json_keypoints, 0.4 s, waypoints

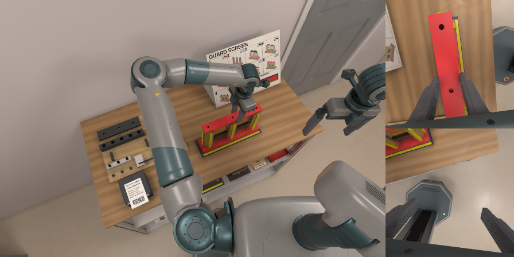R 380 -204 378, 0 0 -100, 0 -100 0, 128. L 546 62 210, 0 0 -100, -91 -41 0, 39. Base. Camera 24 229 1084, 46 3 -89, 1 -100 -3
{"right": {"points": [380.2, -204.8, 498.4, 380.0, -130.4, 378.6, 379.5, -278.4, 378.2]}, "left": {"points": [546.2, 61.5, 329.7, 519.4, 49.7, 209.6, 573.5, 73.7, 209.8]}, "base": [0.0, 0.0, 0.000]}

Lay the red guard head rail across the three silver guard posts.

{"right": {"points": [380.2, -204.7, 498.3, 380.0, -130.6, 378.4, 379.6, -278.6, 378.2]}, "left": {"points": [546.8, 61.3, 316.7, 537.7, 57.5, 196.7, 556.0, 65.8, 196.7]}, "base": [-0.1, 0.0, 0.000]}
